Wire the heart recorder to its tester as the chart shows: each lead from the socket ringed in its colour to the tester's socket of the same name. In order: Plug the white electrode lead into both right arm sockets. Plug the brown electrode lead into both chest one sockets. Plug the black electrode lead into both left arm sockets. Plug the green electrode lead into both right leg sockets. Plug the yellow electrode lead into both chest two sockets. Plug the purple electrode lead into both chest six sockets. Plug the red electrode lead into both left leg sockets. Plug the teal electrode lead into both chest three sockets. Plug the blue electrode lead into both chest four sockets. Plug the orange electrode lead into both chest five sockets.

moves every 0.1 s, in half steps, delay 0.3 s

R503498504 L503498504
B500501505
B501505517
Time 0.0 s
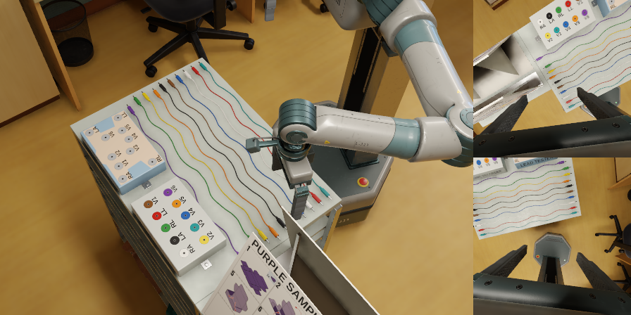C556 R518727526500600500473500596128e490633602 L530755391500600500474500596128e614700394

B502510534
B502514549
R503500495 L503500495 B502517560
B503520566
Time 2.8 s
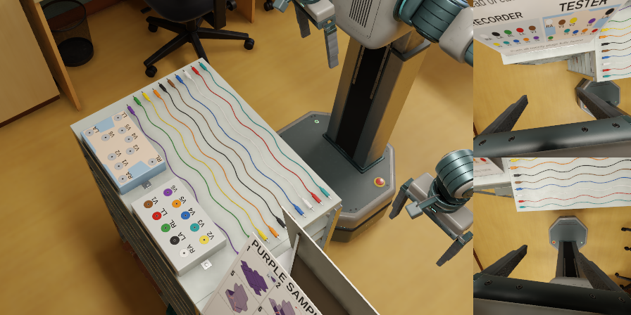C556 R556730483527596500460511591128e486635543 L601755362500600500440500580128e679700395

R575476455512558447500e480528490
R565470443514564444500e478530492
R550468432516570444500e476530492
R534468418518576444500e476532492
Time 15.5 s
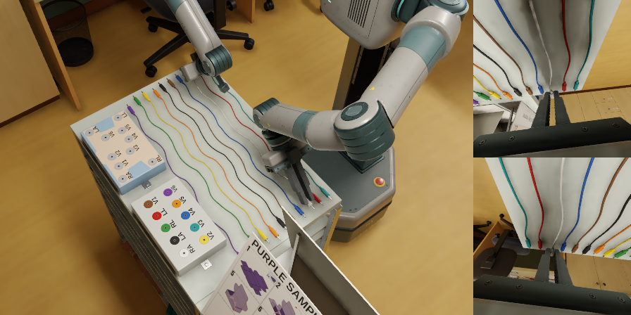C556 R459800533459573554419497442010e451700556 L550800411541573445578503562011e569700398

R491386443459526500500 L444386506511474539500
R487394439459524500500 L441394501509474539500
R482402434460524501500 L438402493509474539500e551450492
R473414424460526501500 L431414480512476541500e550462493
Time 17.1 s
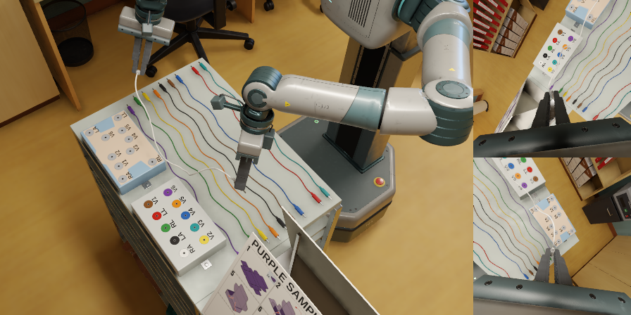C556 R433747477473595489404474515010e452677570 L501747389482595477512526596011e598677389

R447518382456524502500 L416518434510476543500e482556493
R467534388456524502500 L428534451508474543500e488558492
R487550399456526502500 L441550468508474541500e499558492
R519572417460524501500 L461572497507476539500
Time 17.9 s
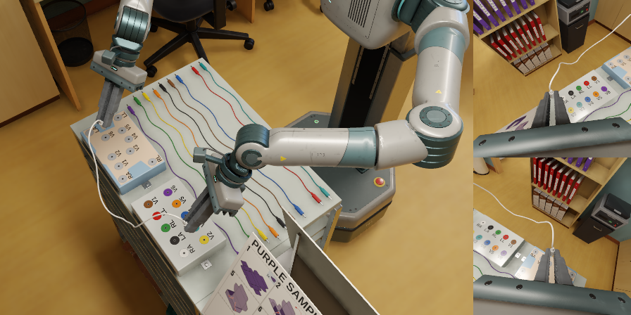C556 R416755437462581455415490552010e453692553 L474755367446581476474511596011e596692387

R503616471490504500500 L478614502
R491592483 L480590493
R493562493498500500500 L489560496e475536509
R498532502e506522489 L498532502e485520507
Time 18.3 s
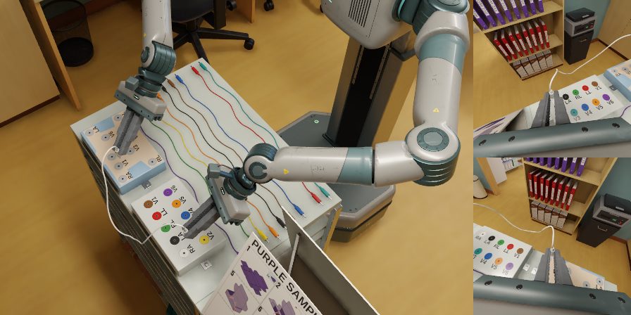C556 R424774429457572446421499561010e453706549 L472774372436572474464501593011e598706385

R503516504 L503516504e487512505
R503506504 L503508504e489506504
R501506504 L502506502
R500504502
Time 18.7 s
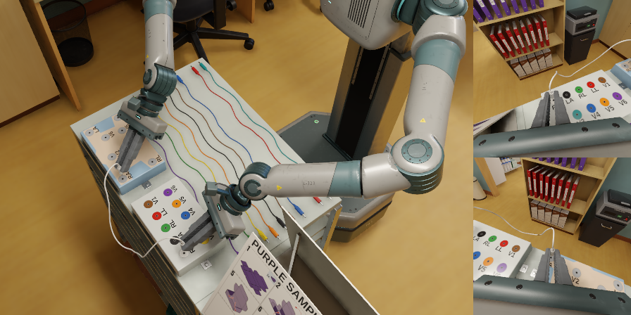C556 R423787426457571445421500562010e455716547 L469787371435571474463500593011e595714386

hold
hold
hold
hold
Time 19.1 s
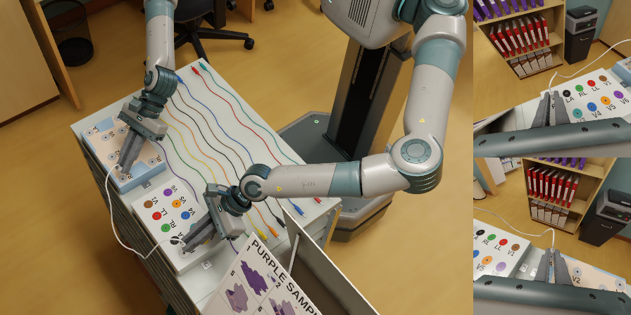C556 R423788426456571445421500562010e455716546 L469788371435571474463500593011e595715387

hold
R501498504 L501498504
hold
hold
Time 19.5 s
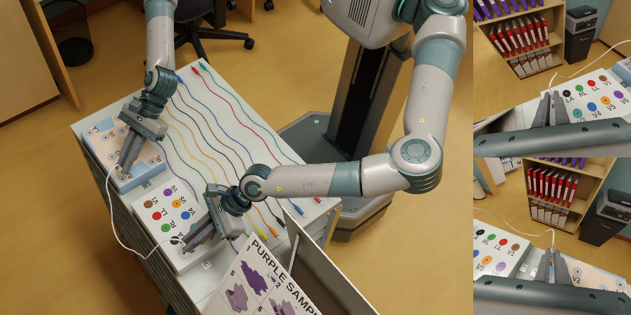C556 R423789426456571445421500562010e455717546 L469788371435571474463500593011e595715387

hold
hold
R498502502 L498502502
R498506500 L496508503
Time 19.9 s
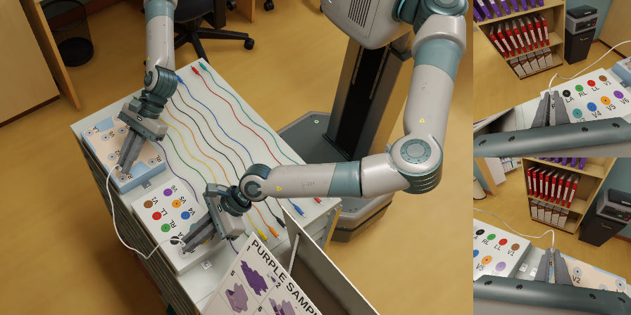C556 R423789427457571445421500562010e455717546 L469788371435571474463500593011e595715387

R498510500 L496514503
R500512500 L497514505
R500512502 L499514504
R500512502 L501512504
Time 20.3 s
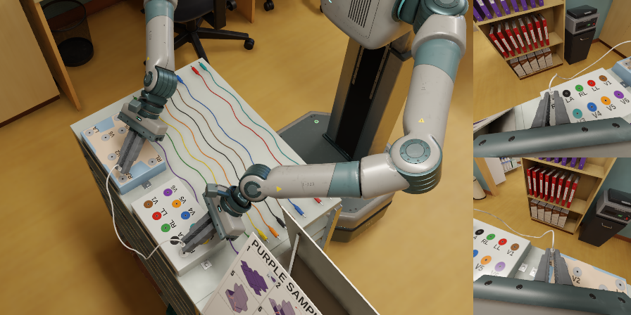C556 R422789427456571445421500562010e455717546 L469789371435572474463500593011e595715387

R501508504
L501508504500500500500
hold
L501504504
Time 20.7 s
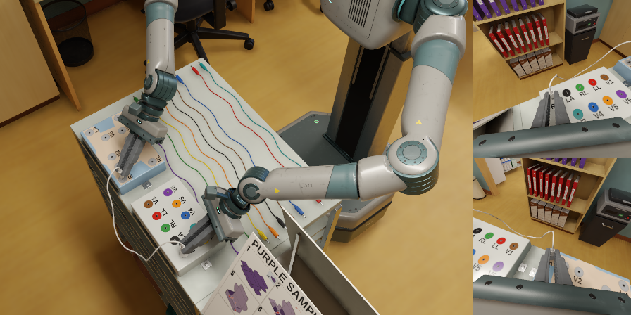C556 R422791426456571445421500562011e456719546 L468791371435571474463500593011e594717387

hold
hold
R500514502 L501516504
R501526504 L501526504
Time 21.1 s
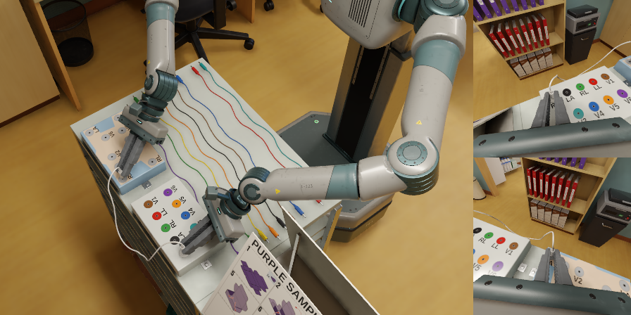C556 R422792426456571444421500562010e456719546 L469792371435571473463500593011e594718387

R501536504 L501536504
R501536504 L501536504
R501536504 L501536504
hold
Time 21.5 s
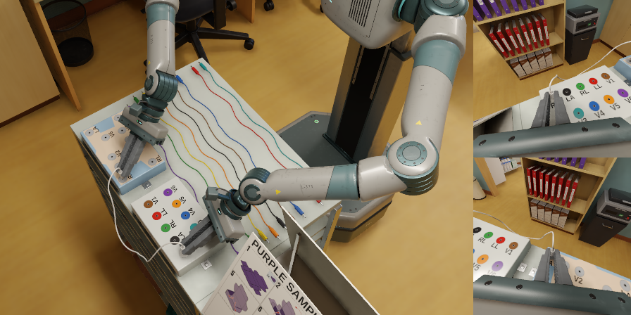C556 R422793426456570444421500562011e456720545 L469793371434570473463500593011e594719387

hold
R501524504 L501524504
R501514504 L501516504
R501504504e501488494 L501506504
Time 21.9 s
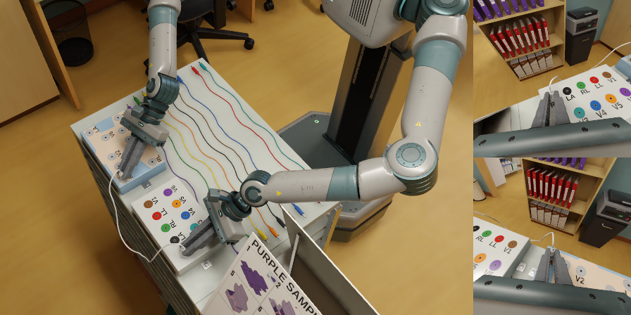C556 R422794426455569443421500562011e456723545 L468795371433569473463500593011e594721388

R501498504e500486492 L501500504
R501494504e501488494 L501496504
Re502496498 L501494506
hold
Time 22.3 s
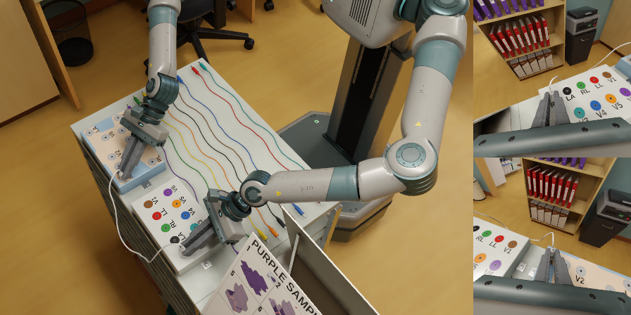C556 R422794426456570444421500562011e456722545 L468795371434570473463500593011e594721388

hold
R501494504498500500512 L501494506500500500511
hold
hold
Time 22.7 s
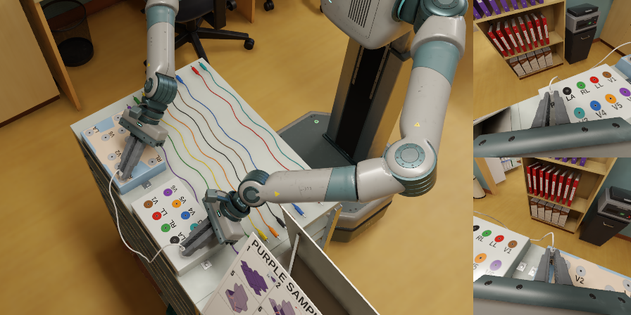C556 R422794426457571445421500561011e456720545 L468795371435571473463500593011e594719387

hold
R503496506 L504496501
R514476518504498501500 L520476508499502496500
R527452536510496500500 L540452517499506492500
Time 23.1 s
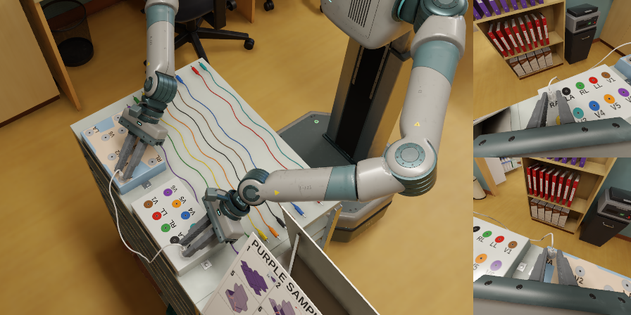C556 R422794426457571444421500561023e456720546 L468794371435571473463500593022e594719387

R541426557518490501500e481426530 L560426529495510485500e536432485
R551416574524484500500e480408536 L574416539493516475500
R552424582533480500500 L574424549492520467500
R548444585538476499500 L569442552491524461500
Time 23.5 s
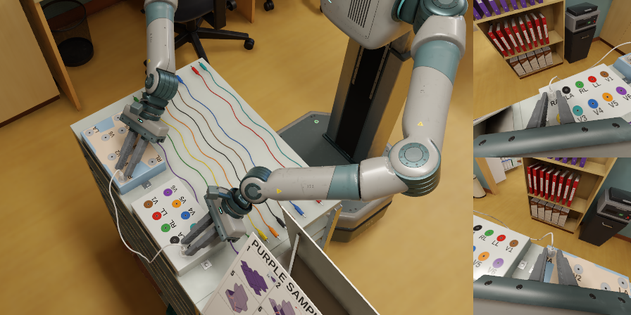C556 R424791428457572445421499561023e455718548 L471791372436572474464501593022e596717386

R544460581542476498500 L561460554490526459500
R539472578544474498500 L554472551490526457500
R538478574544474498500 L548478552490526457500
R536480573544474498500e507450493 L546480552488526457500e457448518
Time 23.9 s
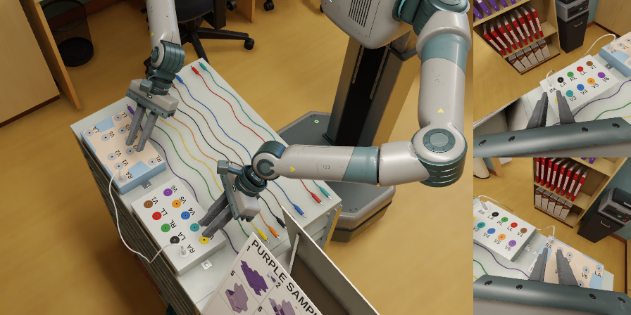C556 R432778441462580454415489551023e452702555 L483778379445580476475511596022e602703384

R534484573544474498500e510456486 L546486552488526457500
R532488573544474498500e510460488 L546488548488526457500
R532492575544474498500 L546492548490526457500
R530496576543474500500 L545494546490526459500
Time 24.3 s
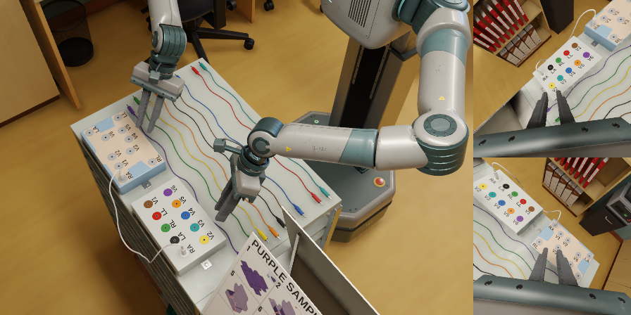C556 R438774453468590470408479534023e452692557 L492774387462590478494521597022e599694386

R529500576543476500500 L549500544490524459500
R527504578543476500500 L549502542488524459500
R525506581545476500500 L550506539488524457500
R526510583544474498500 L552512539488526457500
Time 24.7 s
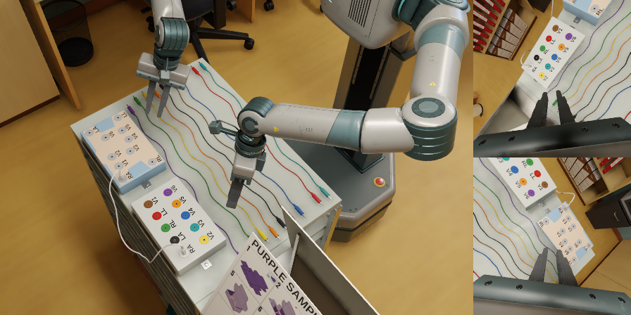C556 R443772466472595488404473513023e453686556 L499773395482595476515527595022e591687389

R524516583542474498500e508494480 L552516539488526459500e444490527
R522520583543474500500 L554518537488526459500e444494529
R520524586543476500500 L555522534488526459500e444500529
R521526588543476500500 L557526532488524459500e442508529
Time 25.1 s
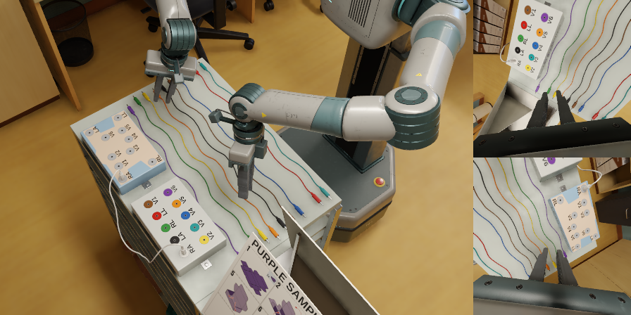C556 R448774479472596509404473492023e454683554 L508774402501596471535527590022e583684393

R517530588543476500500 L557532530490524459500e442514529
R517534588543474500500 L558534526490524459500
R513540589543476500500 L557540522488526459500
R506548588543476500500 L558548516488526459500
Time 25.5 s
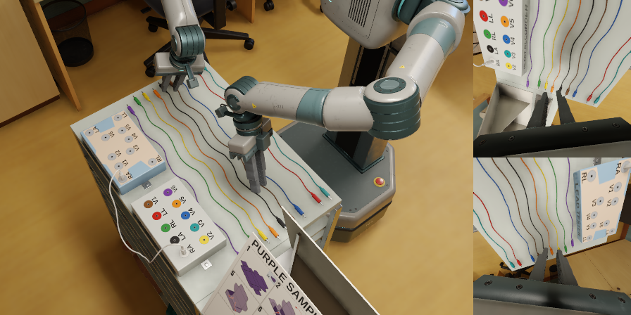C556 R451778493470591528407478471023e455683552 L517778408518591462555523581022e575683397

R496562586540476499500 L557562499489524461500
R485574580538478499500 L556574483491522463500
R478574567531482500500 L547574471492518471500
R477564549522486500500 L537564469494514479500
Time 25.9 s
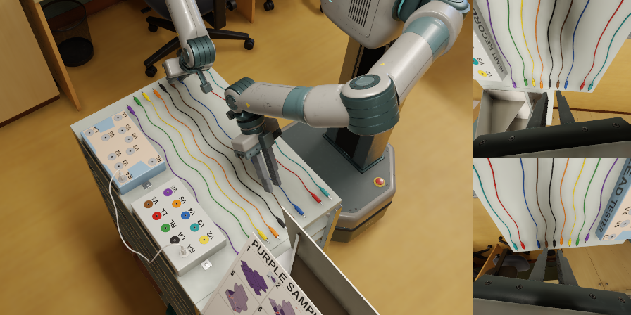C556 R453785509464582545413487453023e456686549 L527785411532582453570513570022e566687402

R483538530512492500500 L522540478496508489500
R492518514 L512518490
hold
hold
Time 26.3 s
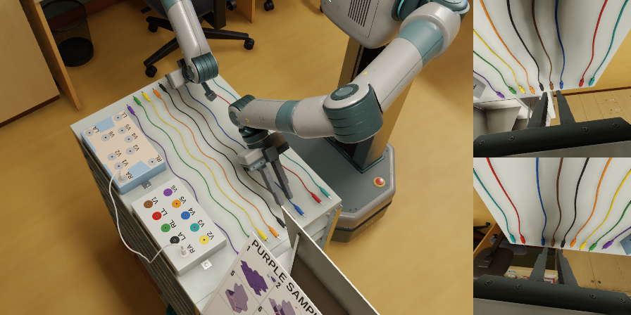C556 R450797520459572555419498442023e455696546 L535797407541573445579501561022e561696404

hold
hold
hold
hold
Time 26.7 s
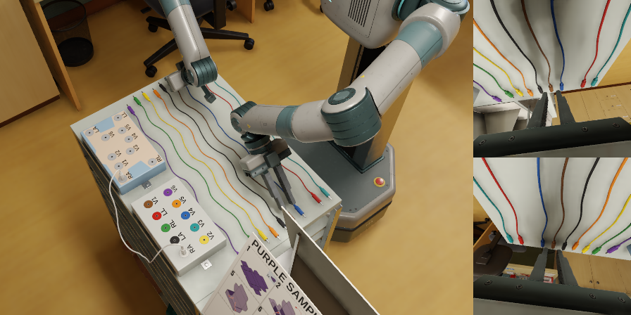C556 R449800522458571556420500440023e455698546 L536800406542571443580500560022e561698404

L500498500
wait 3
R495510507500500502500e501508496 L508508490
R488522514 L515520481500498498500
R487532517500498502500e496534509 L518528478e503520495
R490532512e491546518 L513530483
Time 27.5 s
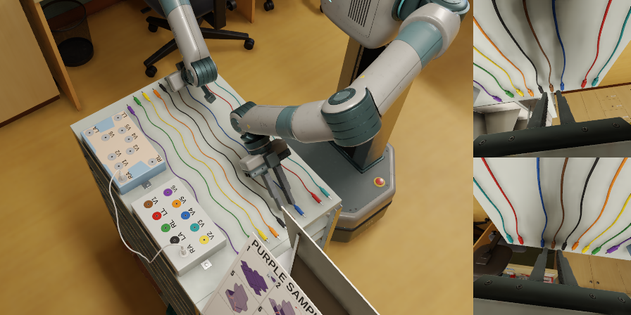C556 R449800522458571556420500440023e455698546 L536800406542571443580500560022e561698404

R496528509e494546511 L509528492
R499524506 L506522497e502530498
R500512502500500500500 L502512500e502526498
hold
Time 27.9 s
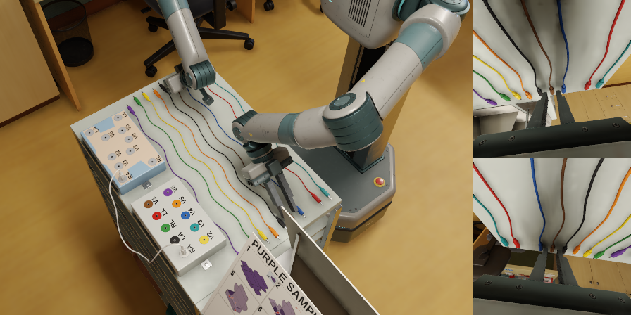C556 R447805524457571556420500440023e454702548 L538805402543571444580500560022e562701403

L502502502
R502504500500500500478 L502502502500500500478
hold
hold
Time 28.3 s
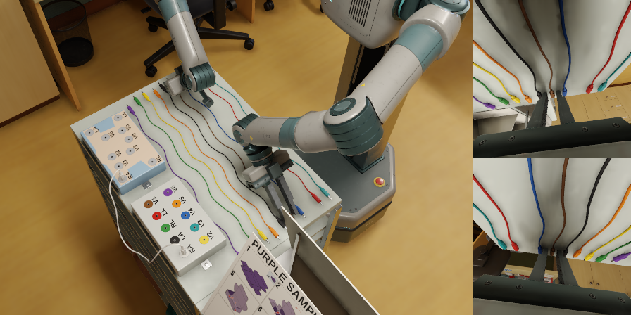C556 R446807525457570557420500440023e454705548 L538807402543571444580500560022e562704403

hold
hold
hold
R500472500494502499500 L502472500501498504500
R500440498490504500500 L500438500502494510500
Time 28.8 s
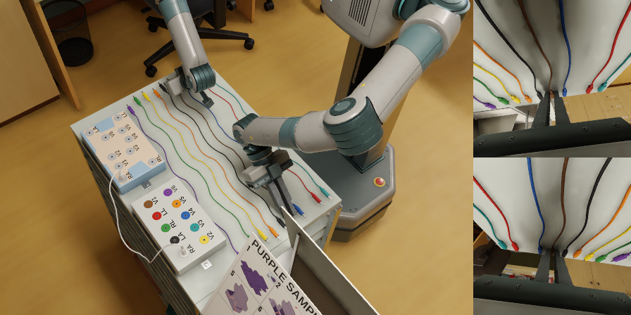C556 R447807524457570557420500440010e454705548 L538807402543571444580500560010e562704403

R498400488480512500500 L488398502506488519500
R498380480471518499500 L479380506507482527500
R498376468465522500500 L467376506508478533500e557414477
R494380458461524499500e497422560 L458380506511476537500e556420481
R493388452459526500500e500430555 L452388507511474539500e554430486
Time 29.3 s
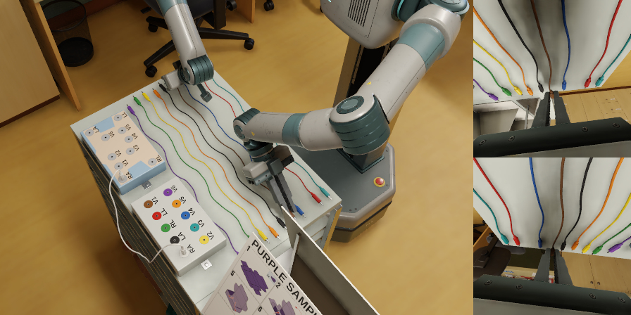C556 R446799523458573554419497442010e453699552 L537799402541573446578503563010e566698400

R491394451459526500500e502438553 L452394505511474539500e554440486
R491400451459526500500 L450400505512474541500
R486406448458526502500 L445404502510474541500
R479414443458526502500 L438414497510474541500
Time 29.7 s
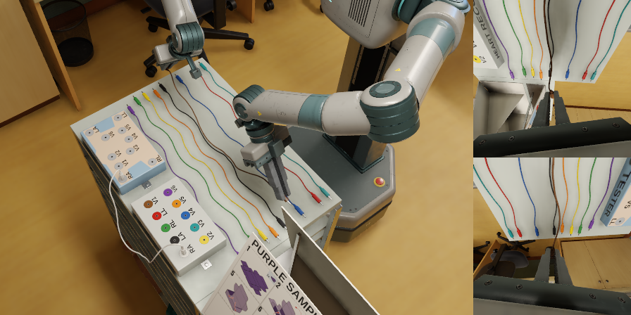C556 R445779517465584541412485456010e451685564 L531778403531584455567514573010e577683396

R470422440457526500500 L431422491510474541500
R460432436457526500500 L424432486512476541500
R451440434457524500500e500492522 L417438479512476543500e518490497
R444448427458524502500e500498512 L412448474512476543500
